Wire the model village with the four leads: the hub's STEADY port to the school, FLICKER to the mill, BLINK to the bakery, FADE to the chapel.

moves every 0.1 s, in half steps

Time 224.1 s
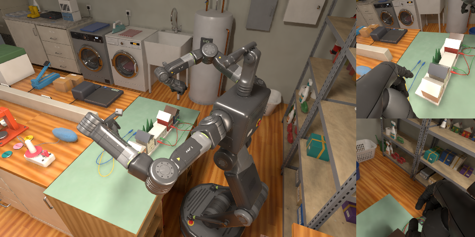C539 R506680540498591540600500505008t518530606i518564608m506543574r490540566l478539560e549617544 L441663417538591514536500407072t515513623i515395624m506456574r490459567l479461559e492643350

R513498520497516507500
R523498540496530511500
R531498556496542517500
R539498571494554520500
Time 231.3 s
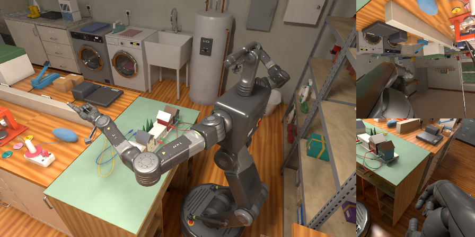C539 R618681606494592460401500515008t518530606i518564608m506543574r490540566l478539560e671662557 L381645452421448533518429432072t515513623i515395624m506456574r490459567l479461559e478652364

L546470613458542561500
L554484611456542559500
L559498606454540558500e474504541
L562514601453540556500e478506538
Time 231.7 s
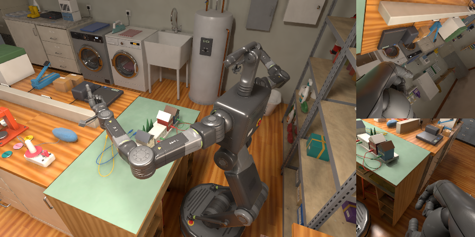C539 R618681606494592460401500515008t518530606i518564608m506543574r490540566l478539560e671662557 L394641475461438568532421447072t515513623i515395624m506456574r490459567l479461559e472653372

L563532596447540555500e478504540
R498498498 L561540587445538556500
L551552572444534552500
L545558562446530549500e480490539
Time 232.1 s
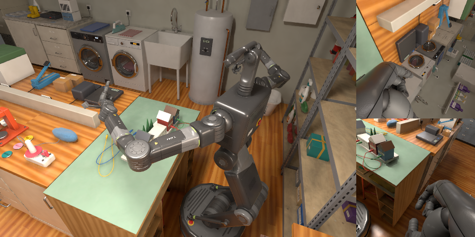C539 R617681606494592460401500515008t518530606i518564608m506543574r490540566l478539560e671661557 L408650494502462592551421466072t515513623i515395624m506456574r490459567l479461559e468652380

L536562549445528547500e482494539
L525566537445524545500e484494538
L514562526446520543500e486492538
L504560516446518541500e488488536
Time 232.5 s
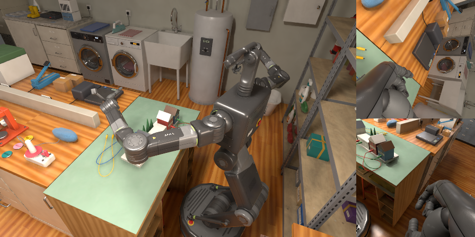C539 R618681606494592460401500515008t518530606i518564608m506543574r490540566l478539560e671662557 L414665503525504597571432484072t515513623i515395624m506456574r490459567l479461559e465651388

L494558508446514541500e488486536
L486552501447512539500e490486535
L481538496453508537500e491488533
L475530491455506535500e493484530
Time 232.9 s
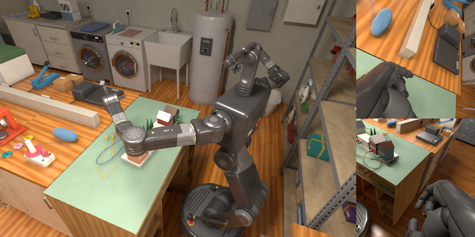C539 R618681607494592460401500515008t518530606i518564608m506543574r490540566l478539560e671662557 L412677504527545585587451498072t515513623i515395624m506456574r490459567l479461559e463648395

L470526486459502534500e495490530
L468516485460502532500e492488528
L470510484463500529500e494490526
L469504482467498528500
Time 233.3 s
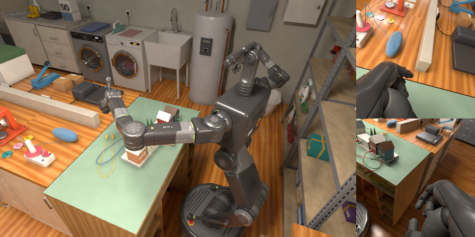C539 R617681607494592460401500515008t518530606i518564608m506543574r490540566l478539560e671662557 L406682500515571568596473508072t515513623i515395624m506456574r490459567l479461559e461646400

L472502484471498525500
L472496484474498522500
L476492485478498519500
L478492486483496516500
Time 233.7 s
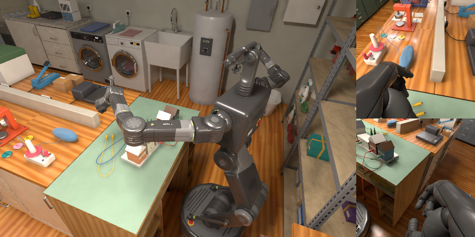C539 R617682607494591460401500515008t518530606i518564608m506543574r490540566l478539560e671662557 L400682497503583556599489512072t515513623i515395624m506456574r490459567l479461559e461644404

L483492488487496513500e497500513
L488494491490498510500
L492496494492500508500
L495496495
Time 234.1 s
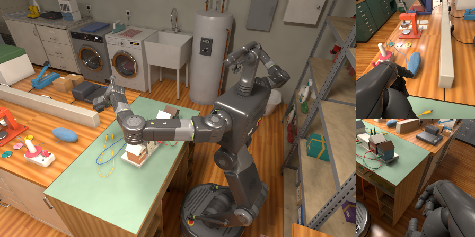C539 R617682607494591460401500515008t518530606i518564608m506543574r490540566l478539560e671662557 L397681495494588547599499514072t515513623i515395624m506456574r490459567l479461559e461643405

hold
hold
L500500498
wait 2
L497500495
hold
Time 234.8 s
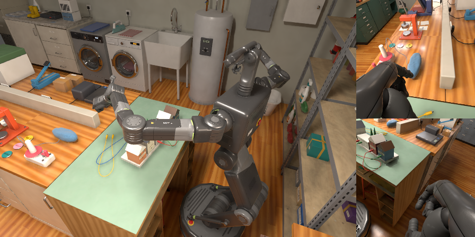C539 R617682607494591460401500515008t518530606i518564608m506543574r490540566l478539560e671662557 L396681495493588546599500514072t515513623i515395624m506456574r490459567l479461559e461643405

L499500494
hold
hold
hold
L500508498t500490501i500505501
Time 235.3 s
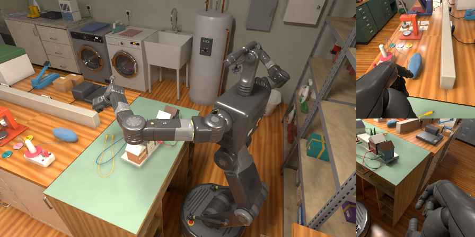C539 R617682607494591460401500515008t518530606i518564608m506543574r490540566l478539560e671662557 L396681495493588546599500514072t515513623i515395624m506456574r490459567l479461559e461643405

L500520498t500485502i500510502
L497544497t500485499i500512501
L497564497500498500500t500488493i500508499
L499586496t500488486
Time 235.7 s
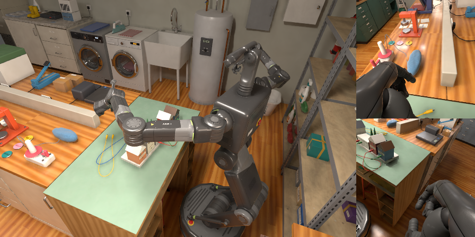C539 R618682607494591460401500515008t518530606i518564608m506543574r490540566l478539560e671662557 L396689495493588546599500515047t516495622i515409626m506456574r490459567l479461559e461647405

L500598498t500490484i500506490
L500606498t501491489i501511483
L500610498t501488495i501510484
L499608496t501490498i501509491
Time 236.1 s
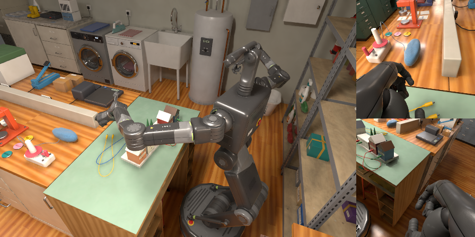C539 R617682607494591460401500515008t518530606i518564608m506543574r490540566l478539560e671662557 L396710495493588546599500515027t516481607i516422610m506456574r490459567l479461559e461655407

L499600496t500495499i501510497
L500588498t500496500i501511500
L500572498t499503499i500502499r500500499
L500550498t501494498i501507497m500500498r500500497l500500498
